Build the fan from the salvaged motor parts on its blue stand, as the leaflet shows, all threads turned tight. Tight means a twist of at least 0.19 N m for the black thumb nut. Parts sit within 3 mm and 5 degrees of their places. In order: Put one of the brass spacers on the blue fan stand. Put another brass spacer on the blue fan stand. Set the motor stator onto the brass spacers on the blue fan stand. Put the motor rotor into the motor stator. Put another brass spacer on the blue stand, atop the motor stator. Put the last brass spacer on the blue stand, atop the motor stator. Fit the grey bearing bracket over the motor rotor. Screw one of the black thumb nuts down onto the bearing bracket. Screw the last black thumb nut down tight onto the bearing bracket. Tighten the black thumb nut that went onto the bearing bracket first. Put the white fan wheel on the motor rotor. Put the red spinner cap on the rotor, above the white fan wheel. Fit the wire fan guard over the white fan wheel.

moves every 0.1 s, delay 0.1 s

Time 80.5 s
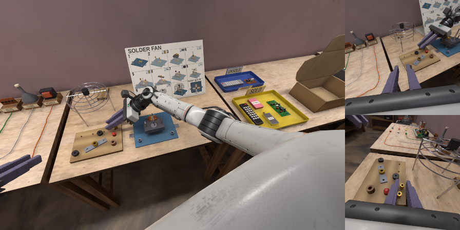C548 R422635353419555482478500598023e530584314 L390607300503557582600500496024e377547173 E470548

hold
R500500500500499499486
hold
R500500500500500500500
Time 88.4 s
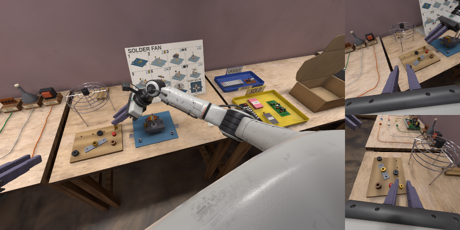C548 R433625353425565496494500600024e548586317 L390607300503557582600500496024e377547173 E470548

R500500500
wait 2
R496506499
R492512499500501500500
R491516499
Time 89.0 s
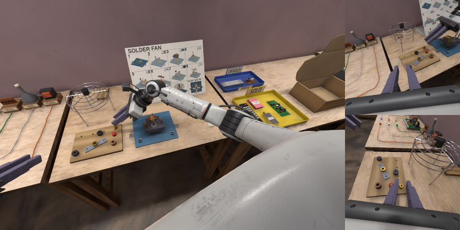C548 R432626353424565496494500600024e547586317 L390607300503557582600500496024e377547173 E470548

R492516500
R495515500
R497512500
R499507500
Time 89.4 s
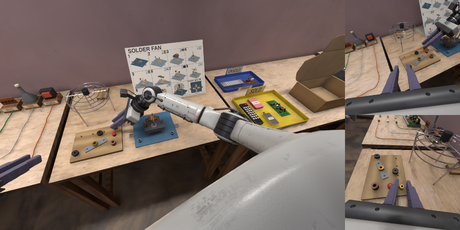C548 R429633353424565496495500600024e543587315 L390607300503557582600500496024e377547173 E470548

hold
hold
R500500500500500499485
hold
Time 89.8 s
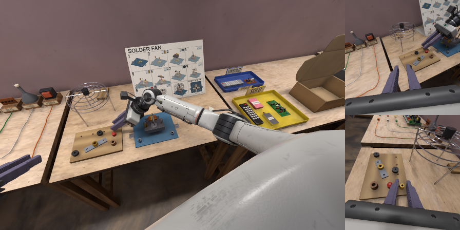C548 R429635353425566496495500600024e543587315 L390607300503557582600500496024e377547173 E470548

R500500500500500500500
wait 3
R500500500500500500496
R500500500500500500504
hold
hold
R501489500
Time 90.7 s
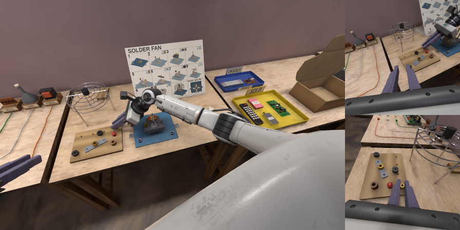C548 R429635353425566496495500600013e543587315 L390607300503557582600500496024e377547173 E470548

R503477498e506497503
R512467494500503500500e519499503
R522463489500505500500
R529461486500506500500
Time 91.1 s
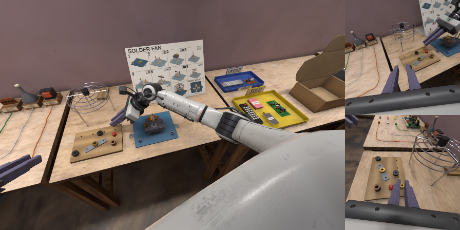C548 R431626352425566498497500600013e547587316 L390608300503557582600500496024e377547173 E470548

R530460484499506500500
R532461484499507500500
R535462485499507500500
R540467487499507500500
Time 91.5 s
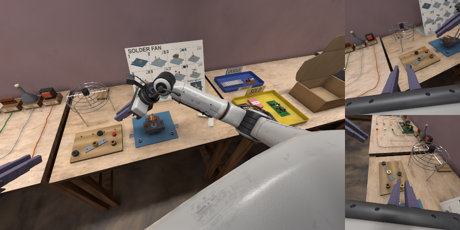C548 R446607345425566507509499600013e567584317 L390608300503557582600500496024e377547173 E470548

R545473490499507500500
R550486496500507500500
R552499503500507500500
R547512515499507500500
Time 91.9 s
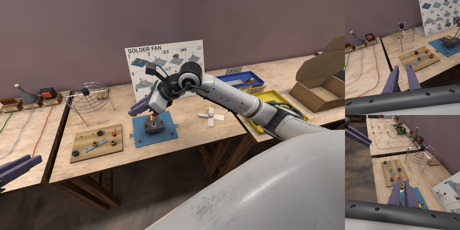C548 R467598342426566516520499598013e587580313 L390608300503557582600500496024e377547173 E470548

R540520525499507500500
R530524528500506499500
R520524525500505499500
R511520516
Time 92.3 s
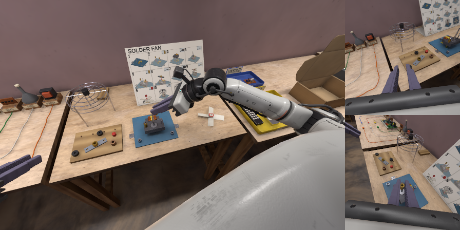C548 R481605350428566521529500596013e598576308 L390608300503557582600500496024e377547173 E470548

R504516506
R501509501
R500503500
hold
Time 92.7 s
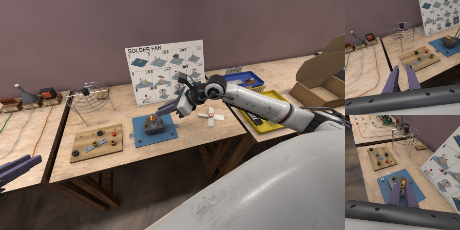C548 R484612355429566523531500595013e599577306 L390608300503557582600500496024e377547173 E470548

hold
R500506500
R500511500501500501500
R500512500
R500510500
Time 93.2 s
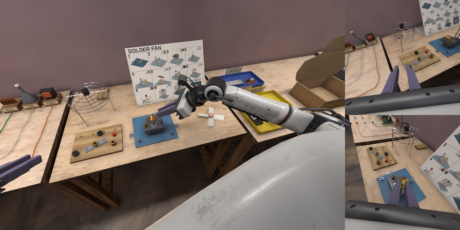C548 R484615355428565524531500595013e599578305 L390608300503557582600500496024e377547173 E470548

R500508500
R500508500
R500509500
R500509500
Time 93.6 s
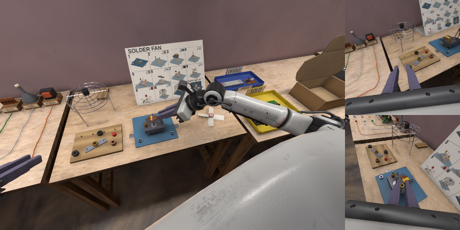C548 R484619355428565524531500595013e599579304 L390608300503557582600500496024e377547173 E470548

R500506500
hold
hold
hold
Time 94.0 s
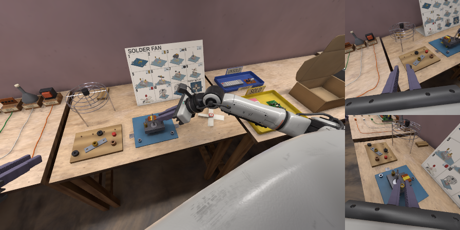C548 R484621355428565524531500595013e599580304 L390608300503557582600500496024e377547173 E470548

hold
hold
R500499500
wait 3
R500506500
R500512500
R500514500
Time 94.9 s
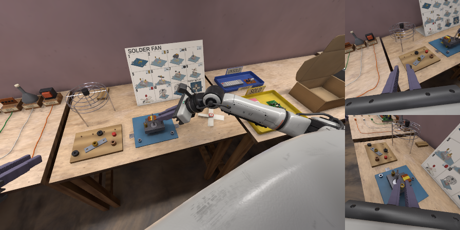C548 R484622355428566524531500595013e599580304 L390608300503557582600500496024e377547173 E470548

R500511500
R500506500
hold
hold
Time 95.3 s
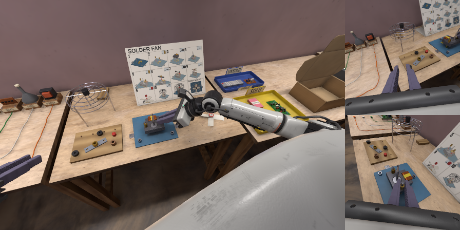C548 R484626355428565524531500595013e598582303 L390608300503557582600500496024e377547174 E470548

R500501500499500500511
hold
hold
hold
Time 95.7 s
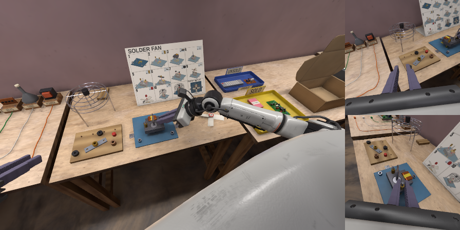C548 R484626355428565523531500595013e598582303 L390608300503557582600500496024e377547174 E470548

hold
hold
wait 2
R506490498
R509480496
